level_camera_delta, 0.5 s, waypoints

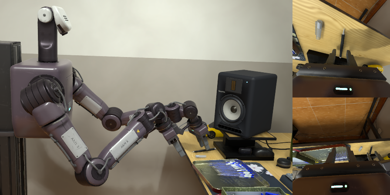R 165 500 1305, 56 83 6, -11 0 99, 34. L 301 541 1504, 43 88 20, -42 0 91, 34. Camera 570, 1 21 98, 100 -4 0

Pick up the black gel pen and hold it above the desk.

R499500500 L501520500499500500490
